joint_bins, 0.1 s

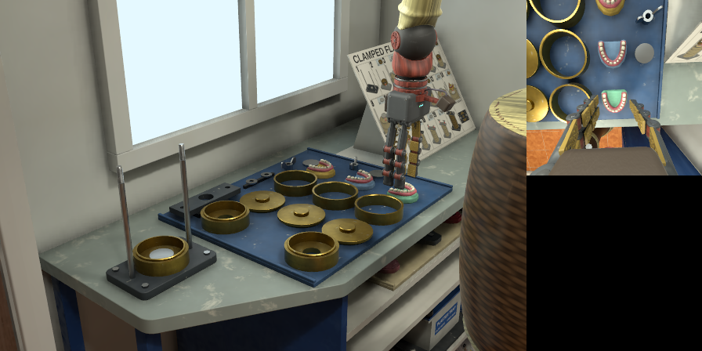R joints 25 31 43 90 2 14 -32, 480 -211 67, 1 0 -100, 9 -100 0, 63. Torso joints 444. Base. Camera -200 819 568, 68 -63 -38, -69 -73 -3

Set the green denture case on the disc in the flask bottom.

127 131 128 126 124 127 132 122 128 128 128 128
